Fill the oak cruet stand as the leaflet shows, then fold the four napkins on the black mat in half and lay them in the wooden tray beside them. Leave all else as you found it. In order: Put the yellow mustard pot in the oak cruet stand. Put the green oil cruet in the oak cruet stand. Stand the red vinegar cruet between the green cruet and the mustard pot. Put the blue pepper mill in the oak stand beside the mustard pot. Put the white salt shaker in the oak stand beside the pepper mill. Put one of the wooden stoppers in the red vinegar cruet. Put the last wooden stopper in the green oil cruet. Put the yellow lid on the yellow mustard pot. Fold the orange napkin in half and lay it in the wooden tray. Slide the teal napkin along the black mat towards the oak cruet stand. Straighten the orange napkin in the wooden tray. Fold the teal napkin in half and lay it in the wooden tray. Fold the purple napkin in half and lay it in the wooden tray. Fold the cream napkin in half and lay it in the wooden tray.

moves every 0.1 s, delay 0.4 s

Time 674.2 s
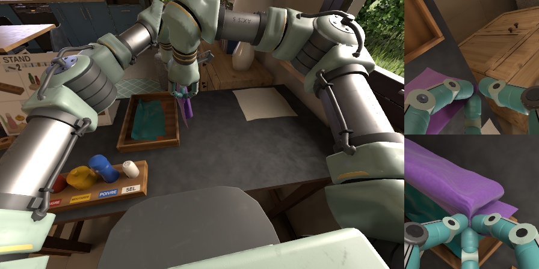C548 R481570362484593532513534407003t500487647i508503646m493502646e559524332 L471570414503581559477443579007t500517647i508497646m492497646e440536316 E490548

hold
hold
hold
hold
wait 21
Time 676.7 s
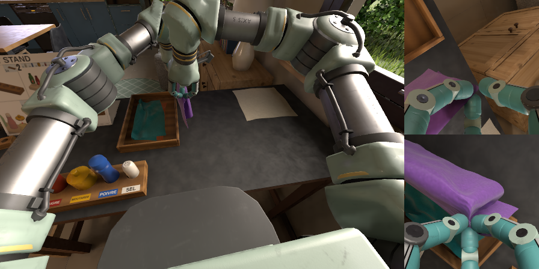C548 R481570362484593532513534407003t500487647i508503646m493502646e559524332 L471570414503581559477443579007t500517647i508497646m492497646e440536316 E490548

hold
hold
hold
hold
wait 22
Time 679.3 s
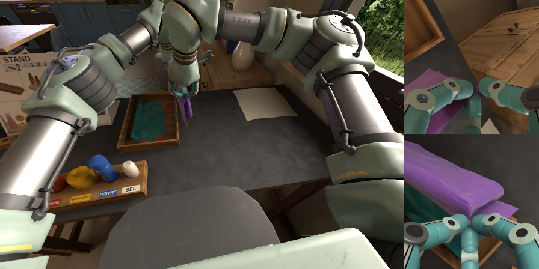C548 R481570362484593532513534407003t500487647i508503646m493502646e559524332 L471570414503581559477443579007t500517647i508497646m492497646e440536316 E490548

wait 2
R500499498500498499500
R501499498500495498500
R501499499501490497500
R501498499502486495500
R500498499503481494500
R500498498503478493500
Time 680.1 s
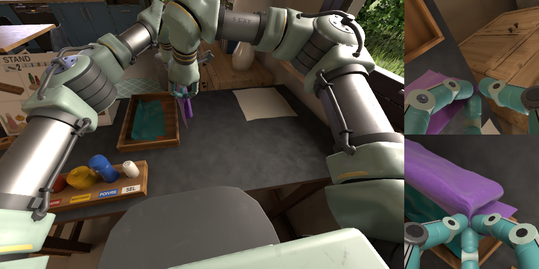C548 R481571362484594532515534407003t500487647i508503646m493502646e559524332 L471570414503581559477443579007t500517647i508497646m492497646e440536316 E490548

R500499498503475493500
R501499498503475492500
R501499499503474492500
R500498499503474492500
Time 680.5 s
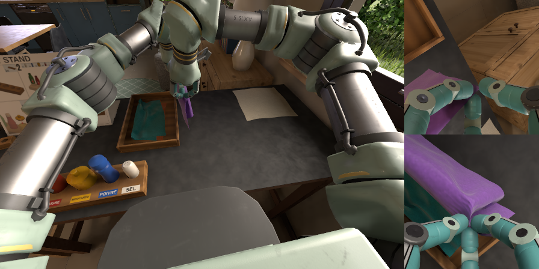C548 R482570362484594531534535413003t500487647i508503646m493502646e560523332 L471570414503581559477443579007t500517647i508497646m492497646e440536316 E490548

R500499499503474493500
R500498498503475493500
R500499498503475493500
R501498499504475493500
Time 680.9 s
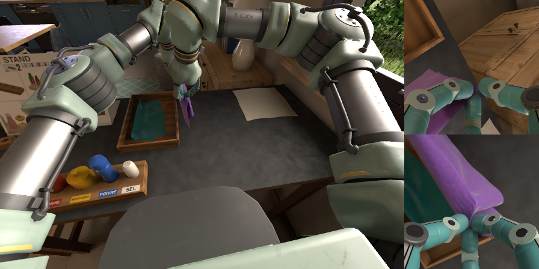C548 R482571362484594529560533427003t500487647i508503646m493502646e560521331 L471570414503581559477443579007t500517647i508497646m492497646e440536316 E490548

R501499499503474493500
R501499499504475493500
R500498499503476494500
R500498498503479495500
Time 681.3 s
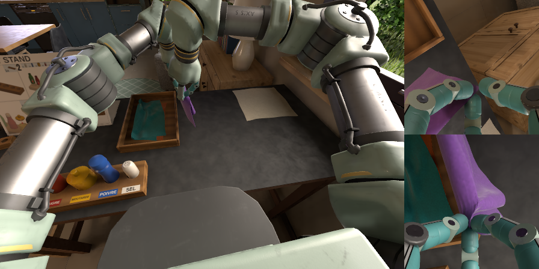C548 R482571362483594528581530449003t500487647i508503646m493502646e561520331 L471570414503581559477443579007t500517647i508497646m492497646e440536316 E490548

R500498499502484496500
R500499498502489497500
R500499499501493498500
hold
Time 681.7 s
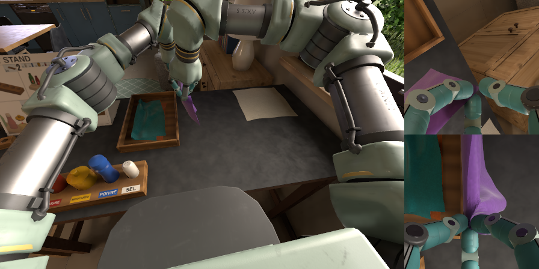C548 R482570362482595527593525473003t500487647i508503646m493502646e561519330 L471570414503581559477443579007t500517647i508497646m492497646e440536316 E490548

hold
hold
hold
hold
